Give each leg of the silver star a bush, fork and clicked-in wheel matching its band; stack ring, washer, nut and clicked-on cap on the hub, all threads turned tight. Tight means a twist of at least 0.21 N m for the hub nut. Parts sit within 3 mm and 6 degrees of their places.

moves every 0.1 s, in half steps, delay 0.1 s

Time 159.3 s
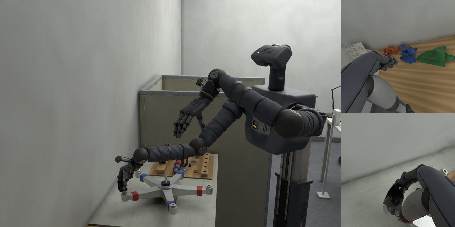C515 R440699634480597489453500588025t514526624i523566625m506566625r490543556l478542551e535653652 L518600551500600500590500544096t515512623i521394624m504394625r487393622l472396602e593579507

R500512500
R500508500
R500504500
hold
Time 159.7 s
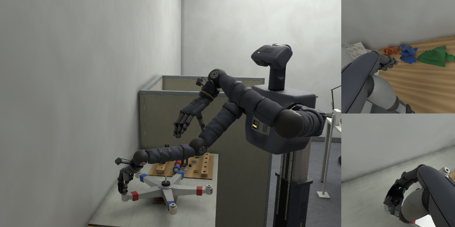C515 R440701634480597489453500588025t514526624i523566625m506566625r490543556l478542551e535653652 L518600551500600500590500544096t515512623i521394624m504394625r487393622l472396602e593579507

hold
Rt501518495i499491497m500491497
Rt500499500i500499500m500499500
Rt500499500i500502500m500501500
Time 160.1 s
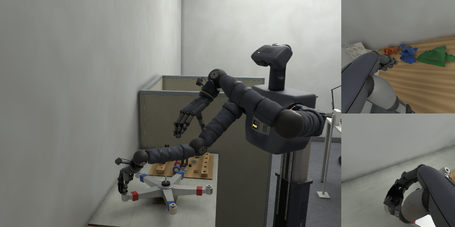C515 R440701634480597489453500588027t514524624i523566625m506566625r490543556l478542551e535653652 L518600551500600500590500544096t515512623i521394624m504394625r487393622l472396602e593579507

Rt500498500i500503500m500503500
Rt500498500i500504500m500504500
Rt500493500i500507500m500508500r500499502l500499501
Rt501494500i500507500m500507500r500500504l501497503
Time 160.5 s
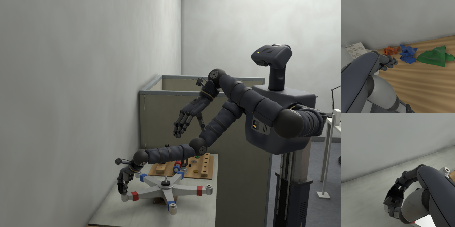C515 R440701634480597489453500588033t514522624i523570625m506570625r490543556l478542551e535653652 L518600551500600500590500544096t515512623i521394624m504394625r487393622l472396602e593579507

Rt501496500r500499504l500499504
Rt501500500r500497504l500499503
Rr500498504l501499505
R500494500r500499505
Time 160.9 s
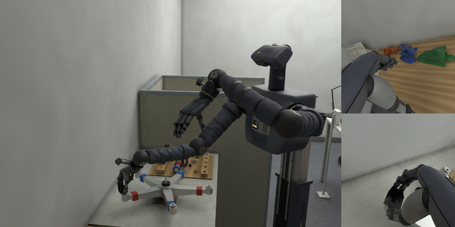C515 R440701634480597489453500588043t515517624i523576625m506576625r490540562l478539556e535653652 L518600551500600500590500544096t515512623i521394624m504394625r487393622l472396602e593579507

R500482500l501500504
R500468500
R500460500r500500501
R503458508
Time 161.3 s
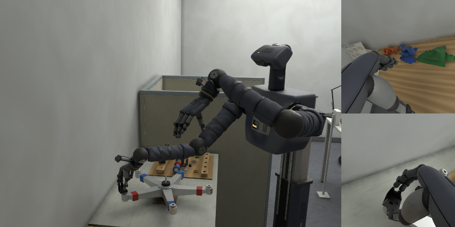C515 R440697634480597489453500588043t515518624i523576625m506576625r490540566l479539559e535653652 L518600551500600500590500544096t515512623i521394624m504394625r487393622l472396602e593579507

R507460518
R514470543e509522539
R525480572e518536563
R534490601
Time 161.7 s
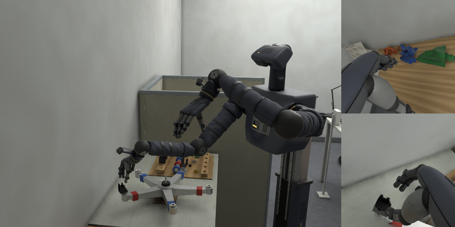C515 R442689640480597490453500588043t515518624i523576625m506576625r490540566l479539560e535655655 L518600551500600500590500544096t515512623i521394624m504394625r487393622l472396602e593580507

R542492617
R545494625
R545494625
R543496624500502500500
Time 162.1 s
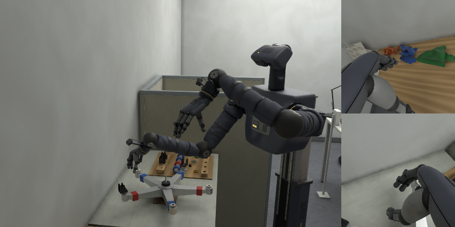C515 R450688665480597489453500588043t515518624i523576625m506576625r490540566l479539560e543665672 L518600551500600500590500544096t515512623i521394624m504394625r487393622l472396602e593580507

R543496624500508500500
R544498627500514500500e541512571
R545500625501518498500e538508567
R545500625501522498500
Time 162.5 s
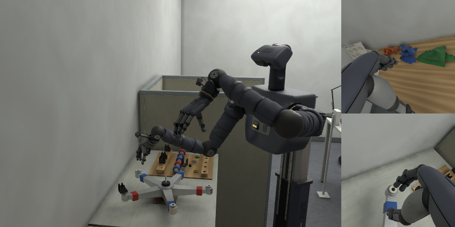C515 R459687692479597490459500591043t515518624i523576625m506576625r490540566l479539560e553669688 L518600551500600500590500544096t515512623i521394624m504394625r487393622l472396602e593579507

R543502624500524500500
R543504624500526500500
R545506625503528499500
R546508623503528499500
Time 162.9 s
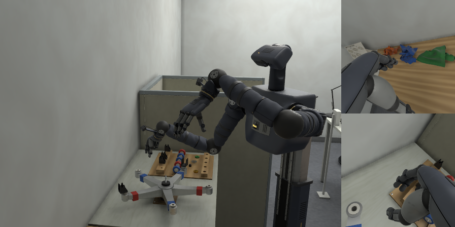C515 R469687719478597494476501597043t515518624i523576625m506576625r490540566l479539560e560670699 L518600551500600500590500544096t515512623i521394624m504394625r487393622l472396602e593580507

R544510623500528500500e525492542
R543512624500526500500
R543516624503526499500
R544522623501526498500
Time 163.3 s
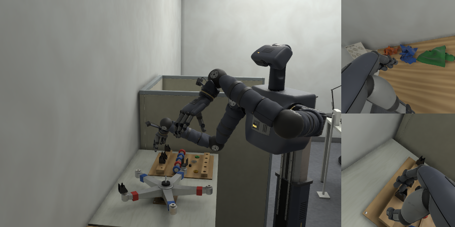C515 R479690749478597499498500600043t515518624i523576625m506576625r490540566l479539560e566668709 L518600551500600500590500544096t515512623i521394624m504394625r487393622l472396602e593580507

R543526620500524500500
R541534610502520501500
R535544594502516501500
R524548568502512501500e506490520
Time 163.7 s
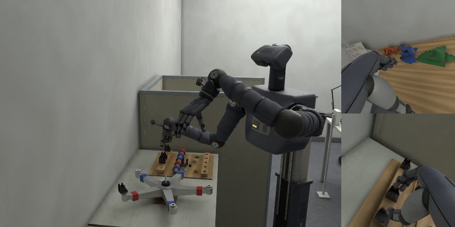C515 R487698772478597502513501599043t515518624i523576625m506576625r490540566l479539560e568666715 L518600551500600500590500544096t515512623i521394624m504394625r487393622l472396602e593580507

R513546539
R505532518
R503516503
hold
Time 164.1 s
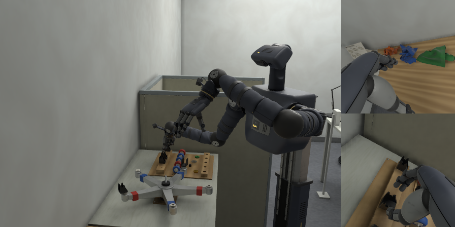C515 R489705778478597503515500599043t515518624i523576625m506576625r490540566l479539560e569665716 L518600551500600500590500544096t515512623i521394624m504394625r487393622l472396602e593579507

hold
R500498500
hold
R500502500
R500516500
R501532503500498500500
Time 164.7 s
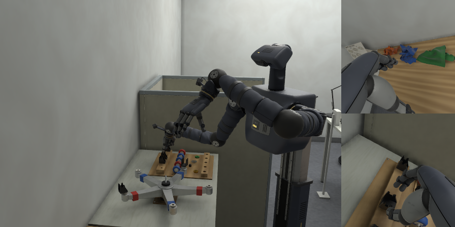C515 R489705778477597503515500599043t515518624i523576625m506576625r490540566l479539560e569665716 L518600551500600500590500544096t515512623i521394624m504394625r487393622l472396602e593579507

R501540503
R500538500
R500532500
R501524498
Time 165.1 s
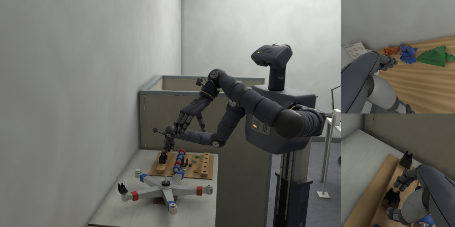C515 R489712778477597503515500599043t515518624i523576625m506576625r490540566l479539560e569666715 L518600551500600500590500544096t515512623i521394624m504394625r487393622l472396602e593579507

R501514498
R500508500
hold
R500500500
